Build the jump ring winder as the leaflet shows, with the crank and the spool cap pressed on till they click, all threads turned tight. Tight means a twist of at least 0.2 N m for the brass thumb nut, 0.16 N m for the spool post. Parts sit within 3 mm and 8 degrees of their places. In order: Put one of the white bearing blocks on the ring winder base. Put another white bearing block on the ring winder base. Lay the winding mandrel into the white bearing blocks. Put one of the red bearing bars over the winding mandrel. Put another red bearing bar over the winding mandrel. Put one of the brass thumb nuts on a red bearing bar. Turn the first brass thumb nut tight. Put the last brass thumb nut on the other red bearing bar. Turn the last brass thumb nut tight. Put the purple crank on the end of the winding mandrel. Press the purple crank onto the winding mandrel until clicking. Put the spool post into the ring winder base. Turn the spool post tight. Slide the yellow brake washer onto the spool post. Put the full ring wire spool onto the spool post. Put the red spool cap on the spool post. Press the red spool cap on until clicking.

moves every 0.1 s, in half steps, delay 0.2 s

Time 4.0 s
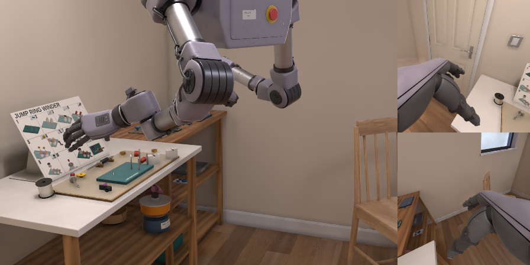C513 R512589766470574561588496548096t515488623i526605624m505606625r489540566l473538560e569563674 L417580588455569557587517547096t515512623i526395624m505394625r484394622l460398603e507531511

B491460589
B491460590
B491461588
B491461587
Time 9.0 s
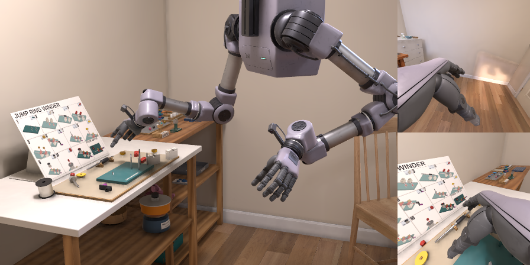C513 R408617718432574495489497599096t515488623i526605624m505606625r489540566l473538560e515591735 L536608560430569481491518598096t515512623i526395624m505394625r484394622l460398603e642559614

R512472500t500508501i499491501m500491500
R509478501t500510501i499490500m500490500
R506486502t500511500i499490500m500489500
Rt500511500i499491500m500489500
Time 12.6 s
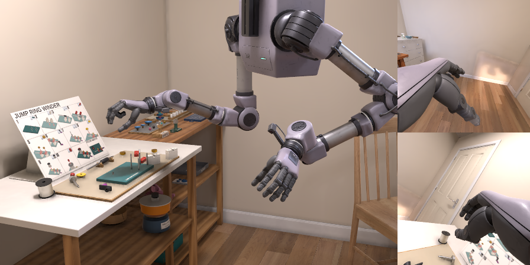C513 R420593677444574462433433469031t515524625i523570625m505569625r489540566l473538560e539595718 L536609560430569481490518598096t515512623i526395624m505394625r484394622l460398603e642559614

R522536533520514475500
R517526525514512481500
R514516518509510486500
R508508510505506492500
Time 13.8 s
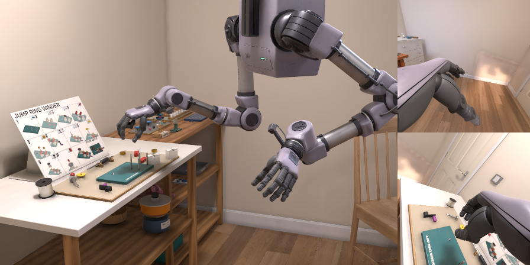C513 R429606690465593488417463458031t515524625i523570625m505569625r489540566l473538560e541595718 L536608560430569481491518598096t515512623i526395624m505394625r484394622l460398603e642559614

R530520569533428507500
R528522568533428504500
R527526569530428505500
R527530569526426504500
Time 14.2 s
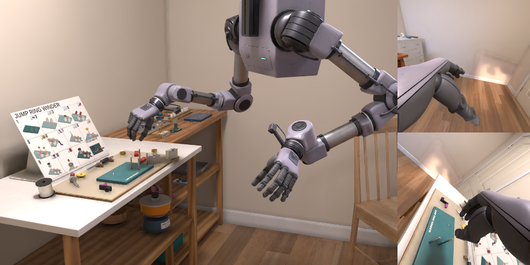C513 R434610704464593494449475418031t515524625i523570625m505569625r489540566l473538560e536583759 L536609560430569481491517598096t515512623i526395624m505394625r484394622l460398603e642559613

R527532569519426503500
R525534570513426501500
R523536572511426505500
R523538569509426508500
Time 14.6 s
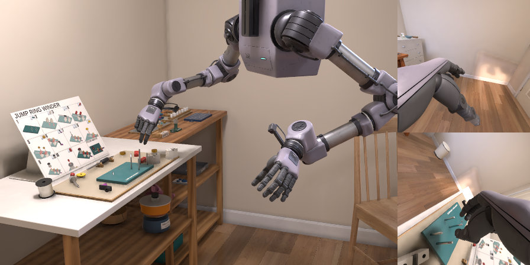C513 R440617718464593491498490401031t515524625i523570625m505569625r489540566l473538560e523555787 L536609560430569481491517598096t515512623i526395624m505394625r484394622l460398603e642559613

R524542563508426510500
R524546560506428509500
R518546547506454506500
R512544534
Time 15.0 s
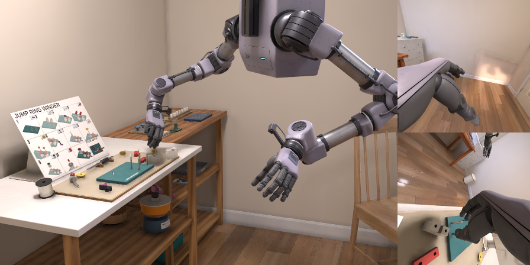C513 R445625731466592479548498412031t515524625i523570625m505569625r489540566l473538560e515547790 L536609560430569481490517598096t515512623i526395624m505394625r484394622l460398603e642559614

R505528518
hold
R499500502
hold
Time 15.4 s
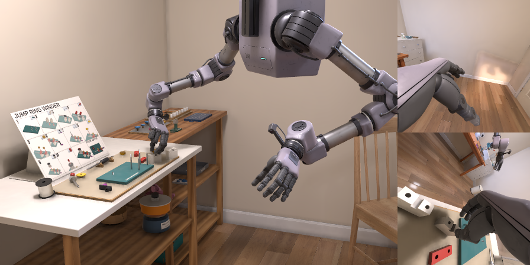C513 R447632737467591476560501420031t515524625i523570625m505569625r489540566l473538560e516554787 L536609560430569481490518598096t515512623i526395624m505394625r484394622l460398603e642559614

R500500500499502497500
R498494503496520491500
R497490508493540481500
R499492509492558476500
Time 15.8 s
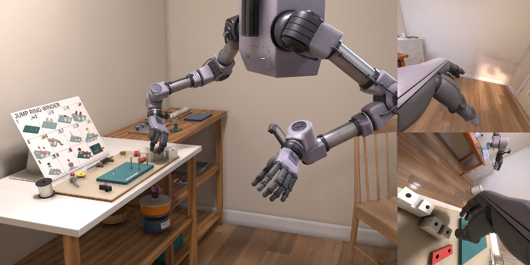C513 R447632737468592476559499419031t515524625i523570625m505569625r489540566l473538560e516554787 L536609560430569481490518598096t515512623i526395624m505394625r484394622l460398603e642559614

R497496505491568473500
R497496501491574473500
R497496501493576474500
R498498503494574475500
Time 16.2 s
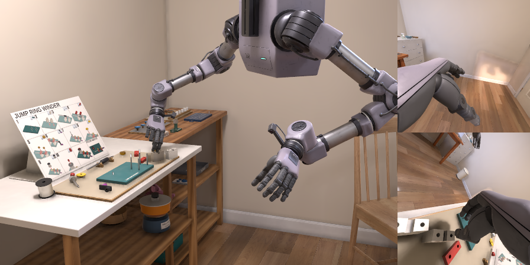C513 R446631739476596483518488402031t515524625i523570625m505569625r489540566l473538560e516546791 L536609560430569481491517598096t515512623i526395624m505394625r484394622l460398603e642559614

R498500503496576476500
R499500502500566481500
R498498499501554487500
R497496498500550488500
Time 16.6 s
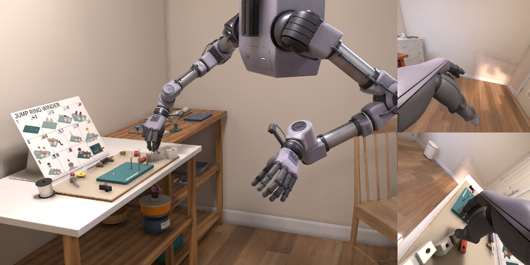C513 R446630740486599491464487408031t515524625i523570625m505569625r489540566l473538560e517537795 L536609560430569481491517598096t515512623i526395624m505394625r484394622l460398603e642559614

R498496499502554489500
R497498501504556490500
R497500501505562489500
R496500502507568488500
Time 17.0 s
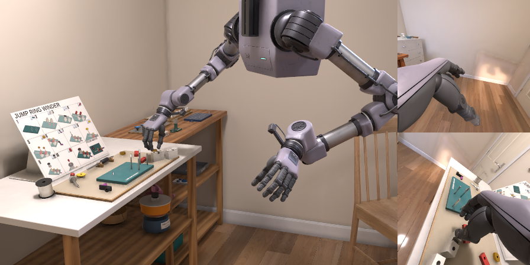C513 R446630740493600496432492427031t515524625i523570625m505569625r489540566l473538560e525541795 L536609560430569481490517598096t515512623i526395624m505394625r484394622l460398603e642559614

R496498502510574488500
R496500502512578489500
R496500502515580491500
R496500502517578492500
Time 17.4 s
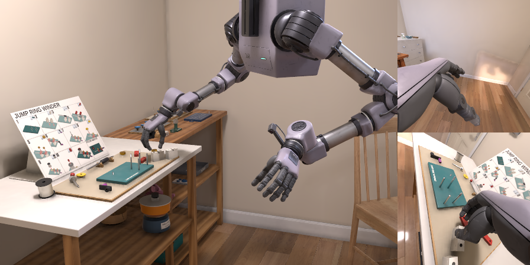C513 R446629741502600503406503467031t515524625i523570625m505569625r489540566l473538560e536556788 L536609560430569481490518598096t515512623i526395624m505394625r484394622l460398603e642559614

R496500502520578491500
R496500502521576492500
R497502501523578493500
R499502502525576494500
